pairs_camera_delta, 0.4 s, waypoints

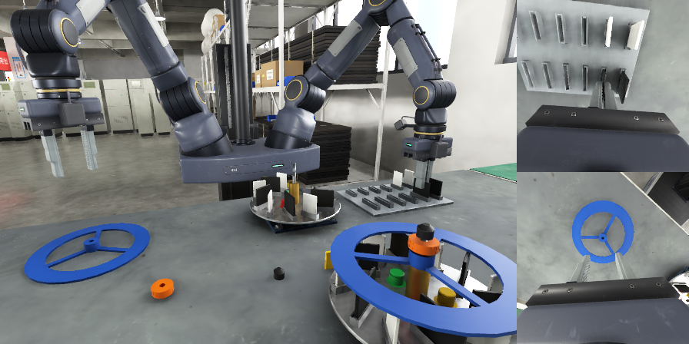R -336 -10 517, 3 96 28, 59 -24 77, 46. L 427 29 734, 4 96 28, 96 -11 25, 3. Base. Camera 296, -3 -96 -28

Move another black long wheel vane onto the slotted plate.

R: position x=+0 y=+0 z=+0 | L: position x=-4 y=-41 z=-12 grip=-3
